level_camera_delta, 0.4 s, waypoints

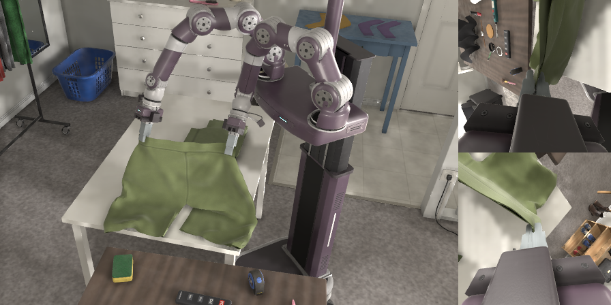R -290 989 1436, -24 92 -32, -68 -39 -62, 3. L 35 993 1368, -22 78 -58, 26 62 74, 7. Base. Camera 1264, 2 59 81, 100 -3 0

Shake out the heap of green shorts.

R500500500499500500497 L500500500500500500497 B500500500
